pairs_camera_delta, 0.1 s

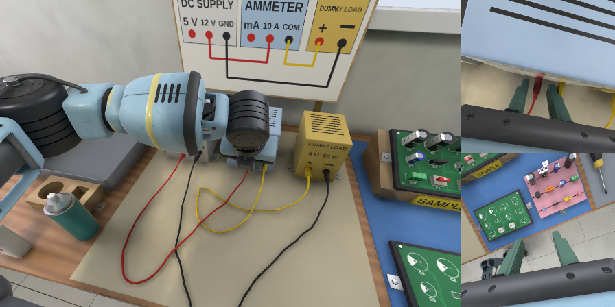R 535 155 87, 10 54 84, 92 27 -28, 49. L 48 23 528, 10 37 92, 98 15 -16, 31. Base. Head 14 44. Camera 1237, 0 -72 -69

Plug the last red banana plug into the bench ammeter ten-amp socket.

R: position x=+0 y=+0 z=+0 | L: position x=-6 y=-9 z=-24 grip=+3 | base forward=+0 left=+0 turn_left=+0.0
